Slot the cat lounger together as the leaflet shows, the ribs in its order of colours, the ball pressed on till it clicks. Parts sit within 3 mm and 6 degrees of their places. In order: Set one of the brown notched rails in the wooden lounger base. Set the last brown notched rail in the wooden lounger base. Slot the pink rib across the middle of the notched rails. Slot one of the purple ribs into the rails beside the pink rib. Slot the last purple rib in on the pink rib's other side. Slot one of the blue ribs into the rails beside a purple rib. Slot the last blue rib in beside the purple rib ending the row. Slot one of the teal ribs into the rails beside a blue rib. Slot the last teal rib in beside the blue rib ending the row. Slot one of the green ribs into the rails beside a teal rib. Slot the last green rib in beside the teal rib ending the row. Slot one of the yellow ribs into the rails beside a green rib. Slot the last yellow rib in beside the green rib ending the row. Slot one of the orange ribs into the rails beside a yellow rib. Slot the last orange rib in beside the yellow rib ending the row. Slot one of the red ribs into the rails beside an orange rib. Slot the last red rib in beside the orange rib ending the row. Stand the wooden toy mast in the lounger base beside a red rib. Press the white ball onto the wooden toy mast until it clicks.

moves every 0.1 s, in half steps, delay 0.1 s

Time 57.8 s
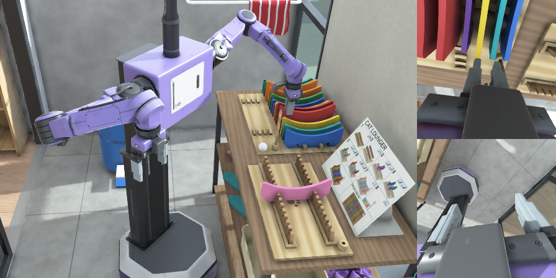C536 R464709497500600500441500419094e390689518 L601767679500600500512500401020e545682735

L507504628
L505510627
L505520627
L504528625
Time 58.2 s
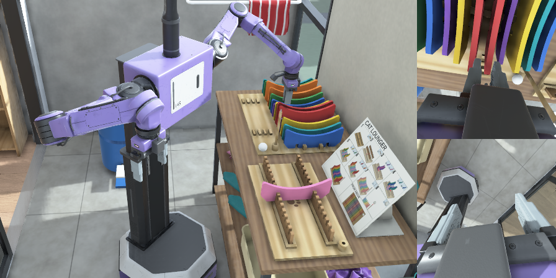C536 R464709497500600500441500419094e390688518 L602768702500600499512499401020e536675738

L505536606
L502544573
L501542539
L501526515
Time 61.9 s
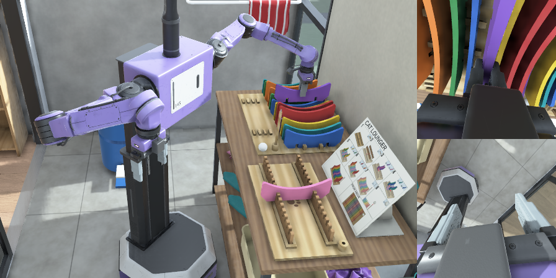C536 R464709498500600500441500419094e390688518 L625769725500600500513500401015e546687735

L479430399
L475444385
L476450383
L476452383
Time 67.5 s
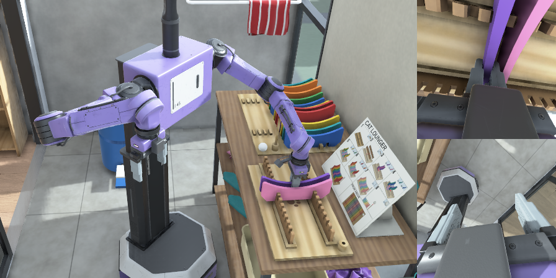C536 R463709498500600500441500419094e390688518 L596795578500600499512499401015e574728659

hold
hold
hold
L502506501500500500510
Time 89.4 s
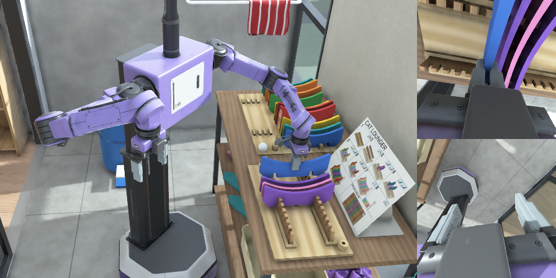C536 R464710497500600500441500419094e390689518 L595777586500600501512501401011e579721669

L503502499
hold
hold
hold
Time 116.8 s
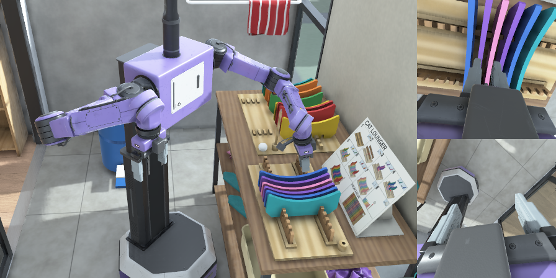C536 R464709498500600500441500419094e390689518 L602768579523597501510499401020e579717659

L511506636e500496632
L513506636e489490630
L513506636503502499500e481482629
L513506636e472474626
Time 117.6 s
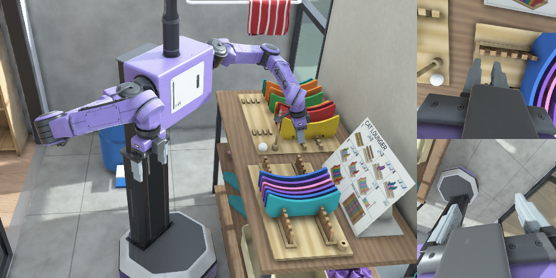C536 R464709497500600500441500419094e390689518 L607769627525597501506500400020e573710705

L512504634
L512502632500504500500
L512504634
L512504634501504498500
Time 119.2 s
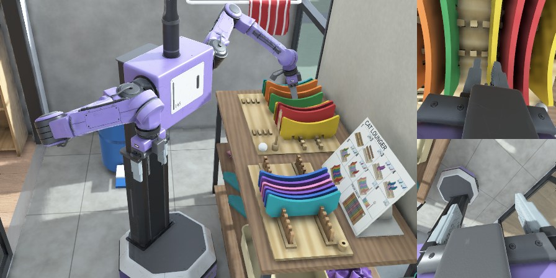C536 R464709497500600500441500419094e390689518 L616773724529596499499499400020e529679740

L512508632
L512508632
L510506620503502499500
L509506599
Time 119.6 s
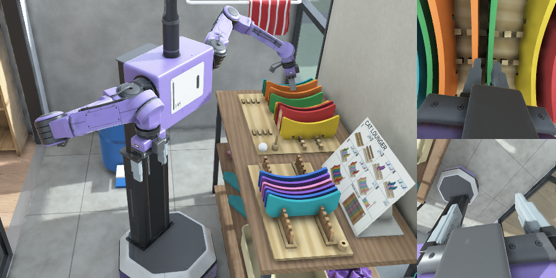C536 R464709497500600500441500419094e390689518 L618774749530595499498499400020e527683742

L506502566501502498500
L503502533
hold
hold
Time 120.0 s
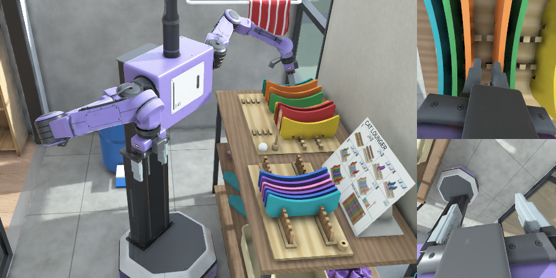C536 R464709498500600500441500419094e390689518 L620775760531595498496499400020e529687742

L500498500502500501500
hold
hold
B500500505
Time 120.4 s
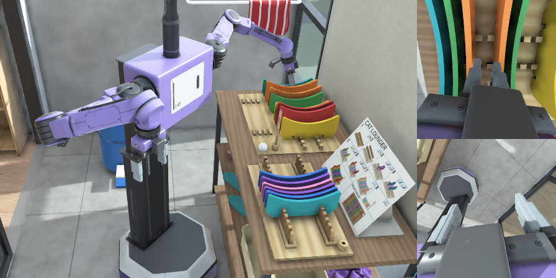C536 R464709497500600500441500419094e390689518 L620775760531595499497500400020e529687742

B500500519
B500500537
R502500501 L499500504 B500500549
L499502504 B500500548
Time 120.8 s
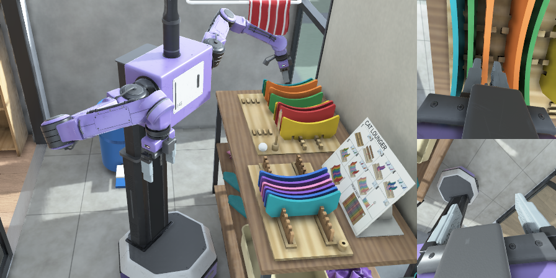C536 R473710498500600500447500415094e396689515 L610775771531595502504500400020e523686745

B500500535
B500500516
R497500497 L502498494
hold
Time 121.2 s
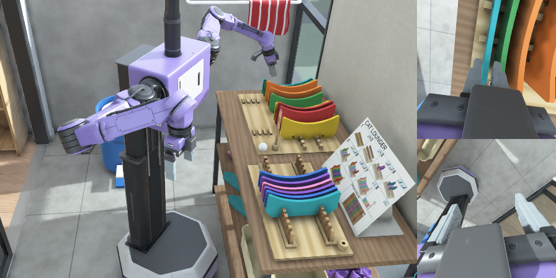C536 R485709500500600500455500411094e409689508 L597775784531595504512500401020e511687751

hold
hold
hold
hold
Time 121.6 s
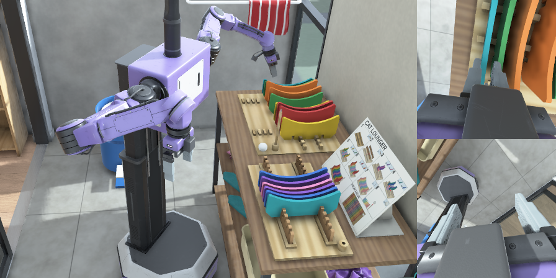C536 R484709500500600500454500411094e408689509 L598775783531595504512500401020e511687751

hold
hold
L508506501
L518516504
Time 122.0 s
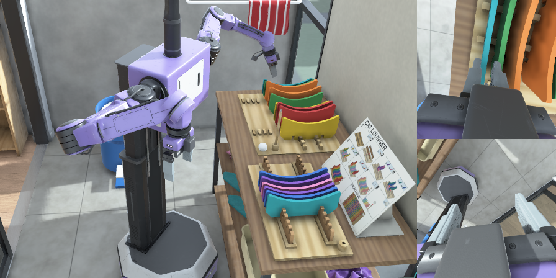C536 R484709499500600500454500411094e408689509 L598775783531595504512500401020e511687751

L532528505
L547540506
L561554507
L574564507
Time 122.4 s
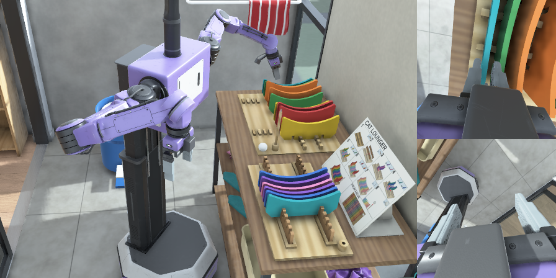C536 R484709500500600500454500411094e408689509 L604781784530595504512500401020e518690750

L571566509500500500500
L565562508
L549550507
L532540505
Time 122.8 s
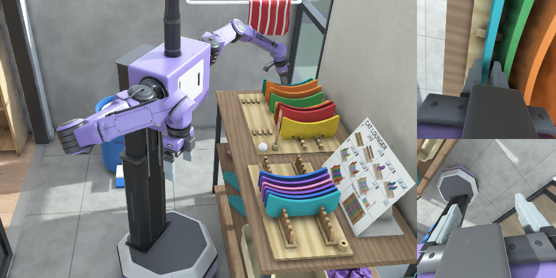C536 R485709500500600500454500411094e408689509 L617792785530595503512499401020e536698745

L516524504
hold
hold
hold
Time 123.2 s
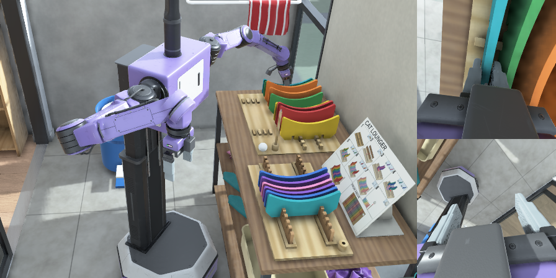C536 R485709500500600500454500411094e408689509 L620797785530595503512500401020e545703739

L500500500500500500486
hold
hold
hold
L500496500
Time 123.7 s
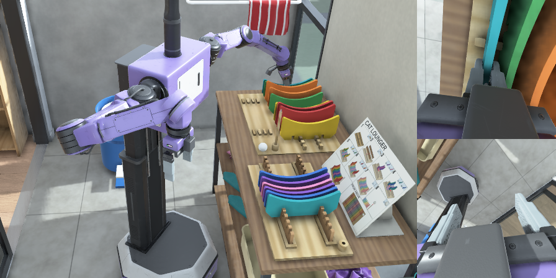C536 R484709500500600500454500411094e408689509 L620797785530595503512500401015e545703739

L500472500
L500442500
L501408498
L499384497
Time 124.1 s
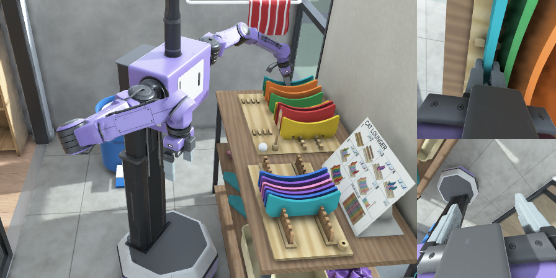C536 R485709500500600500454500411094e408689509 L620790785530595503512500401015e542701741

L498372495
L496372488
L494390457
L491410425e439472516
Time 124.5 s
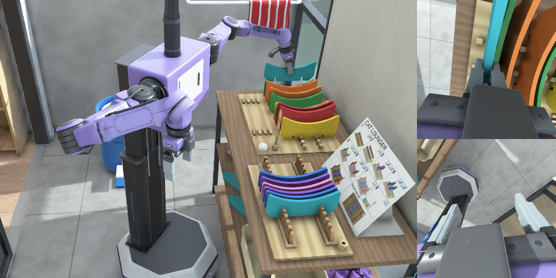C536 R484709500500600500454500411094e408689509 L619768784531595504512500401015e530697747

L487434395
L484450379
L484462373
L483470369
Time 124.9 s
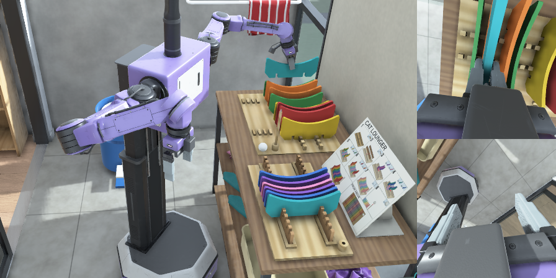C536 R484709500500600500454500411094e408689509 L617756766531595504512501401015e519692750

L483476369
L483478369
L481478368
L482478366
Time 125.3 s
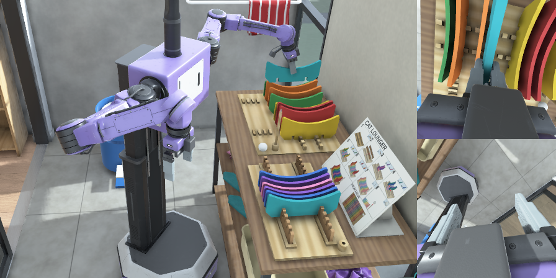C536 R485709500500600500454500411094e408689509 L614750743531595504512501401015e514689751

L482478366
L481478368
L481478370
L483478371
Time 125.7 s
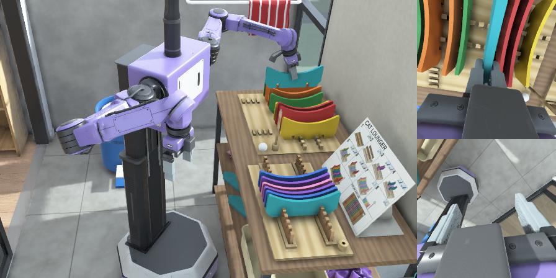C536 R484709500500600500454500411094e408689509 L611746719531595504512500401015e517688751

L483476371
L483476371
L483476371
L485476371
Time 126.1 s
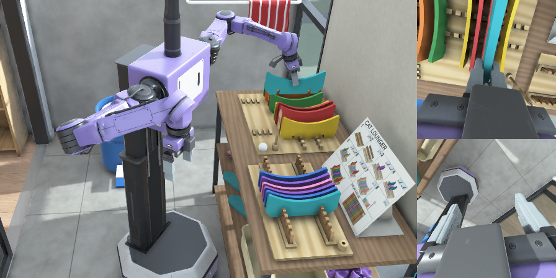C536 R484709500500600500454500411094e408689509 L608741696531595504512500401015e525689749

L485478371
L485480371
L483486371
L483494371
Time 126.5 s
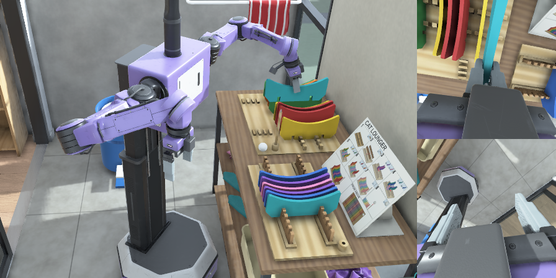C536 R485709500500600500454500411094e408689509 L605737672530595504512500401015e541693742

L483512375e590532422
L484532378e580540418
L485550382
L485562386
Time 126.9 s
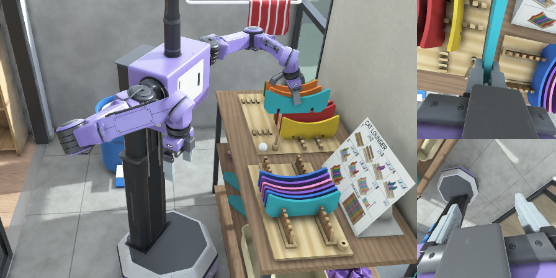C536 R484709499500600500454500411094e408689509 L602740650530595504512500401015e558699728

L484568390
L484570390
L484568390e539542403
L486568391e531546401
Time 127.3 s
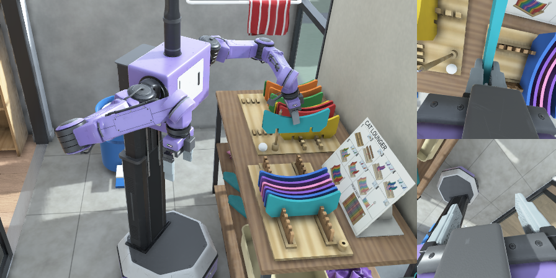C536 R485709500500600500454500411094e408689509 L599752629530595504512500401015e568706712

L486570391e524544398
L486570391e516542397
L486570391e507540396
L487568395e499540397
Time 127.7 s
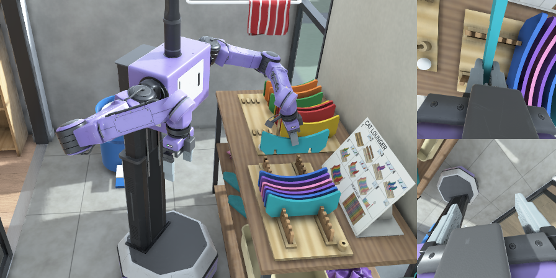C536 R485709499500600500454500411094e408689509 L597765609530595504512501401015e573714693

L487556411e495528413
L491544431e492522433
L497526461
hold
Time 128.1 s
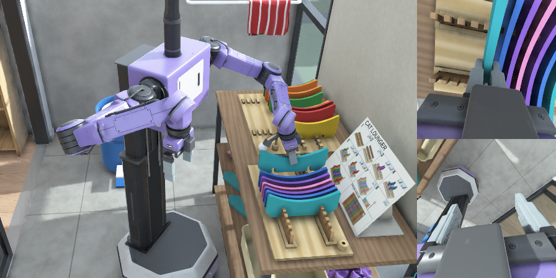C536 R484710499500600500454500411094e408689509 L594775593530595504512500401015e573719676

hold
L501500503
hold
hold
